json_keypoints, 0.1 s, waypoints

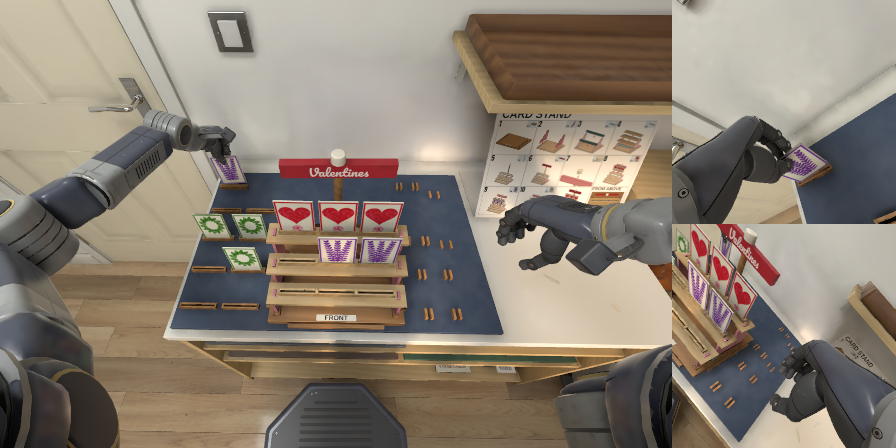R 341 -291 280, -1 0 -100, 96 29 -1, 32, tips 15 23 124, 21 70 126, 4 70 125, -12 71 122, -27 73 109. L 721 315 133, 10 0 -99, -99 0 -10, 0, tips 15 -41 124, 24 -54 125, 6 -53 125, -10 -42 57, -21 -40 52. Base. Head 0 54. Camera 107 0 682, 58 0 -82, 0 -100 0
{"right": {"points": [341.2, -291.3, 400.4, 315.6, -298.9, 280.6, 365.4, -283.8, 280.3], "thumb": [15.0, 23.0, 123.9], "index": [20.6, 69.9, 125.5], "middle": [3.9, 70.2, 125.2], "ring": [-12.4, 71.0, 122.0], "little": [-27.1, 73.0, 109.0]}, "left": {"points": [708.9, 315.5, 252.3, 711.1, 315.4, 131.9, 731.0, 315.3, 133.9], "thumb": [14.9, -41.0, 124.4], "index": [24.0, -54.2, 125.0], "middle": [5.7, -53.1, 125.5], "ring": [-9.6, -41.7, 56.7], "little": [-21.4, -40.3, 51.9]}, "base": [0.0, 0.0, 0.000], "head": [0.000, 0.950]}

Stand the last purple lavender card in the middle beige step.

{"right": {"points": [341.2, -293.3, 400.4, 315.2, -299.4, 280.6, 365.1, -284.3, 280.3], "thumb": [15.1, 23.5, 123.9], "middle": [3.9, 70.5, 125.1], "little": [-27.2, 73.1, 109.0]}, "left": {"points": [683.5, 308.1, 269.0, 685.7, 308.0, 148.6, 705.6, 307.9, 150.6], "thumb": [17.6, -61.8, 115.4], "index": [21.8, -45.5, 121.5], "middle": [5.2, -42.9, 120.0], "ring": [-9.7, -41.8, 56.5], "little": [-21.4, -41.1, 51.2]}, "base": [0.3, 0.2, 0.000], "head": [0.012, 0.939]}
